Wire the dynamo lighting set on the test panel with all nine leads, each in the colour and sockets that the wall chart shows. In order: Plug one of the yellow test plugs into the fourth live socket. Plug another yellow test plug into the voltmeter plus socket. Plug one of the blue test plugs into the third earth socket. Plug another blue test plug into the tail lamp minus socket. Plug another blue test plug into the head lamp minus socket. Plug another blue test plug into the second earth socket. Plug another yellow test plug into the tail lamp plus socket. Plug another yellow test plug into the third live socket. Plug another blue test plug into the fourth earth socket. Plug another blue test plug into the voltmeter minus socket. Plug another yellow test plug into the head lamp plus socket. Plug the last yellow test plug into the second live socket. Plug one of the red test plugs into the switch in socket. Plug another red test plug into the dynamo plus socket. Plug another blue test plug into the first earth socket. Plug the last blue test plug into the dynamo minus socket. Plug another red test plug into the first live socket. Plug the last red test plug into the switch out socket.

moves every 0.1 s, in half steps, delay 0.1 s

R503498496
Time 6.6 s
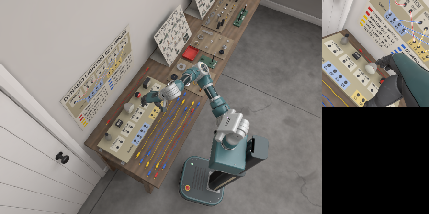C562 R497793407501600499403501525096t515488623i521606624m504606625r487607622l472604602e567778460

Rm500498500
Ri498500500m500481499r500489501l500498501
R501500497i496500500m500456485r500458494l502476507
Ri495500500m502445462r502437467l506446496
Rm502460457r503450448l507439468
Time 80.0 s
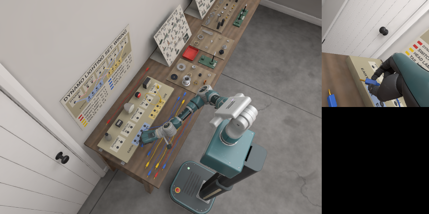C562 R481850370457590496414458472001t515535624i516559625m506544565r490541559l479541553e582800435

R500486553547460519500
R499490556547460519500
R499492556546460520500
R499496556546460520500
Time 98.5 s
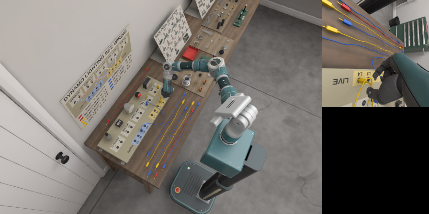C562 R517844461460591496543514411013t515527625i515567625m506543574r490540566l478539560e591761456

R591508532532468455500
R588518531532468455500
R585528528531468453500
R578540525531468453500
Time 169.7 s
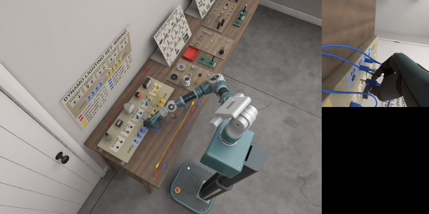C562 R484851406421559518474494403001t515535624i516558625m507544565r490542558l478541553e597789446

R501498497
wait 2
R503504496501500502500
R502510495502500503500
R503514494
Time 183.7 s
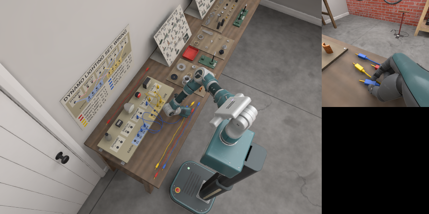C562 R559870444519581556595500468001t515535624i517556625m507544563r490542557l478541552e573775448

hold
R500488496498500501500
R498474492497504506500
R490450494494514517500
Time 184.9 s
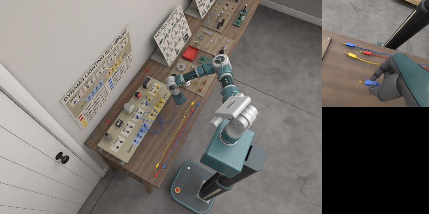C562 R541846451492594532563530428001t514535624i517556625m507545563r489542556l478542551e598757457

R434466542478540547500
R434470542479538548500
R434476542481538547500
R431482541481540547500
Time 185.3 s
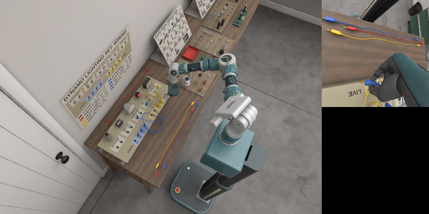C562 R526838460469592523528532410001t514535624i517556625m507545563r489542556l478542551e605756457

R429488542479540548500e503514498
R429500542479540548500
R432514538479538548500
R447540528479538548500
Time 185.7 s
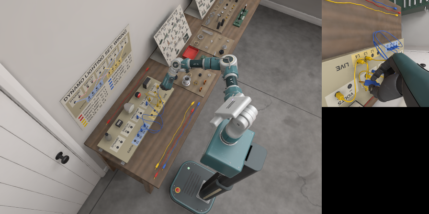C562 R511835470446581523491521403001t514535624i517556625m507545563r489542556l478542551e606759457

R461560517481538547500
R482568505484534541500
R495562496486528533500
R502546492493518520500
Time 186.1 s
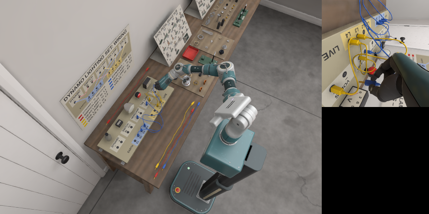C562 R501844476429565529462500408001t514535624i517556625m507545563r489542556l478542551e607772454

R502530492497508511500
hold
hold
hold
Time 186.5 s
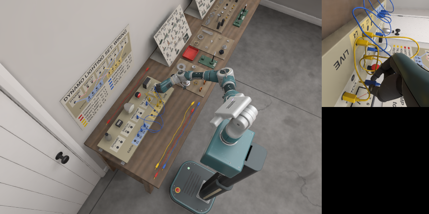C562 R501851476426559533455493411001t514535624i517556625m507545563r489542556l478542551e608779450

R502500495
hold
R502504495497500502500
R502508495494500506500
R503512494492500507500
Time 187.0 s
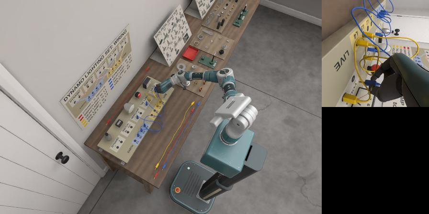C562 R501852475425558532455491411001t514535624i517556625m507545563r489542556l478542551e608780450

R502512495494500506500
R502512495
R502510495498500501500
R501508497
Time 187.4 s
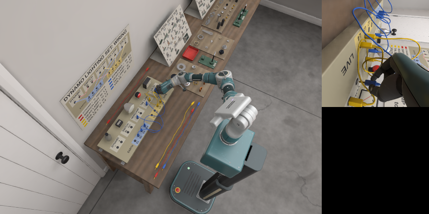C562 R501855475424557530455486412001t513535624i517556625m507545563r489542556l478542551e607783449

R501506497
R501506497
R501504497
hold
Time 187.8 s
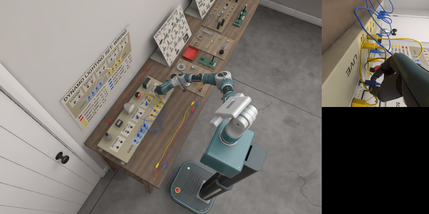C562 R501856475423557530455486412001t513535624i517556625m507545563r489542556l478542551e606785448

hold
R501494497
R502490499
R511490503
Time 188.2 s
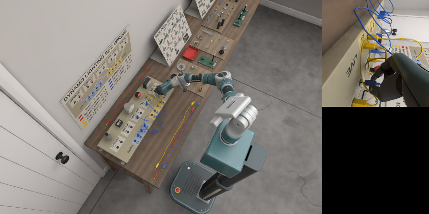C562 R501856475424557530455486412001t513535624i517556625m507545563r489542556l478542551e606785448

R524494505
R529496507
R528498505
R520498503
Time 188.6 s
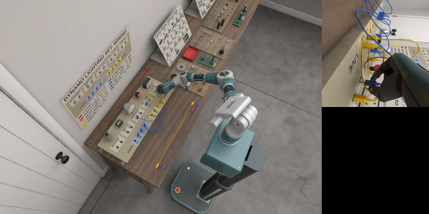C562 R506855476424557530455486412001t513535624i517556625m507545563r489542556l478542551e608783448

R508498498
R486498483
R466498471
R453498462
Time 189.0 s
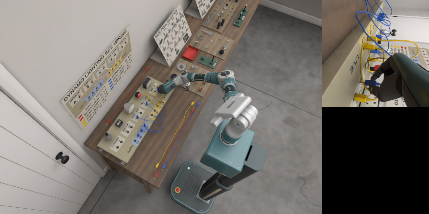C562 R505855475423557530455486412001t513535624i517556625m507545563r489542556l478542551e610783449

R458498466
R482498489
R508498514
R518498524
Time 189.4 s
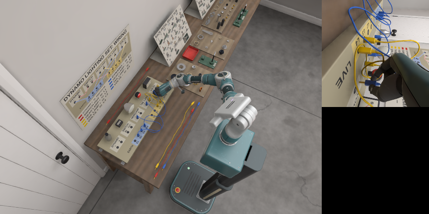C562 R499855471424557530455486412001t513535624i517556625m507545563r489542556l478542551e606785448

R514498517
R507500508
R502502499
R500504496
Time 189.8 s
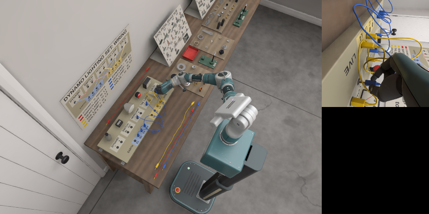C562 R501855475423557530455486412001t513535624i517556625m507545563r489542556l478542551e606784448

R501506497
hold
hold
hold
R503500498t504523492i503477490m500500501l501499501
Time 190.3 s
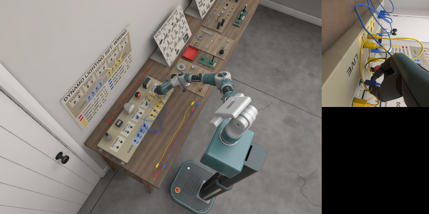C562 R501856475423557530455486412001t513535624i517556625m507545563r489542556l478542551e605785448

R503502501t506533484i506468482
R503506501i506467481
R503512501t506533484m500500499
R503516501l500500499
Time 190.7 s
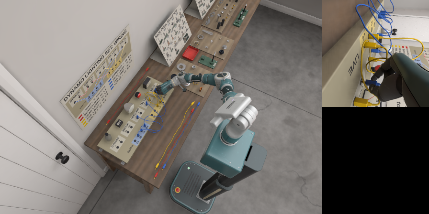C562 R501857475423557530455486412000t513536624i516556625m507545564r489542556l478541552e605786448

R504520503i507466481
R503520505
R503522505
R504524507
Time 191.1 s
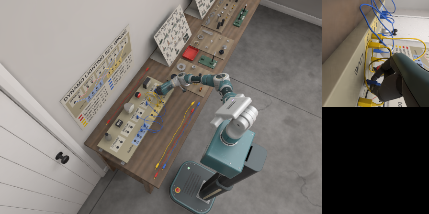C562 R502859476423556529456485412000t512537623i516557626m507545563r489542556l478541551e603787447

R504518507
R506518506
R509518504
hold
